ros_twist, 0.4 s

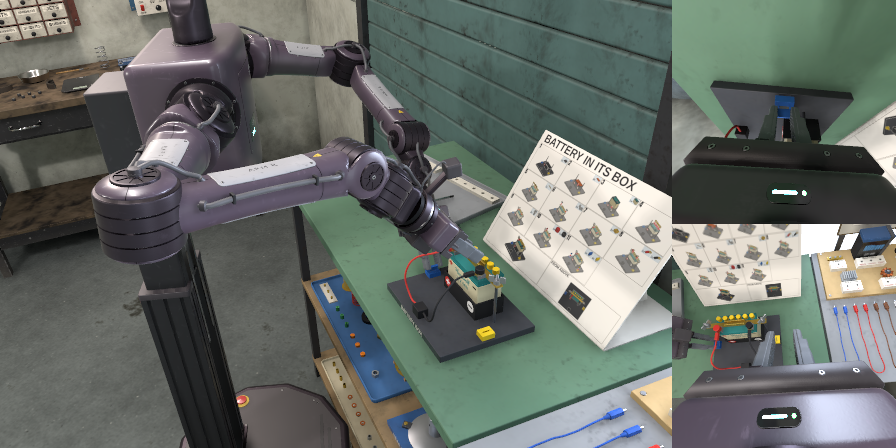R 494 -316 266, 68 19 -71, 27 -96 0, 26. L 485 -48 49, 13 -44 -89, 96 29 0, 18. Base. Camera 284 -1086 814, 0 85 -52, 100 -5 -8

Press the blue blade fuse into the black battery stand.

right_twist: {linear: {x: 0.000, y: 0.000, z: 0.000}, angular: {x: 0.00, y: 0.00, z: 0.00}}
right_gripper: {position: 0.026}
left_twist: {linear: {x: 0.000, y: -0.001, z: 0.028}, angular: {x: 0.00, y: 0.00, z: 0.00}}
left_gripper: {position: 0.000}
cmd_vel: {linear: {x: 0.000, y: 0.000}, angular: {z: -0.002}}
